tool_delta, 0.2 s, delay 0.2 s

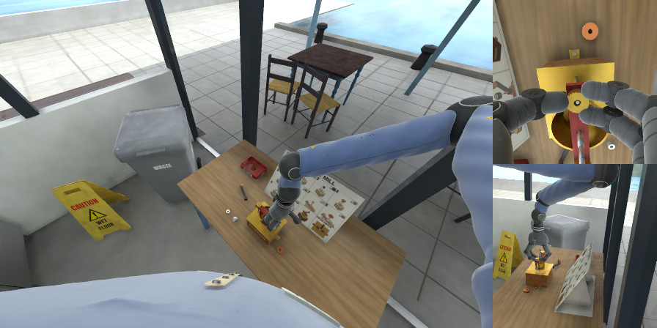R 138 779 310, -1 100 0, -81 -1 -59, 11, tips 0 -18 159, 15 16 160, -15 16 160. Camera 947, 0 77 64, 100 0 0

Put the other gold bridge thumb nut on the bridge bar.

R501501499500500587489t500505498i500495498m500494497
